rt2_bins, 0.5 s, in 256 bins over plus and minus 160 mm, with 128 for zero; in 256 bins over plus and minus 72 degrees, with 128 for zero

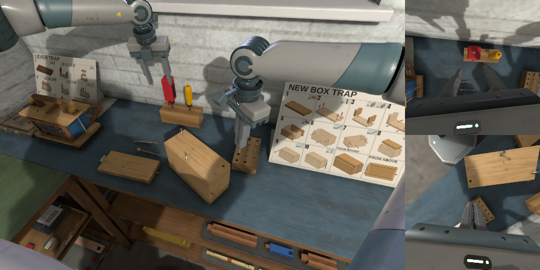R 554 -135 192, 1 -1 -100, 71 70 0, 6. L 749 216 245, 20 2 -98, 23 -97 2, 66. Base. Camera 131 -166 636, 67 24 -70, 30 -95 -4

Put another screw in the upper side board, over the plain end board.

0 93 151 129 128 127 128 255 140 126 132 129 127 122 124 128 128 128
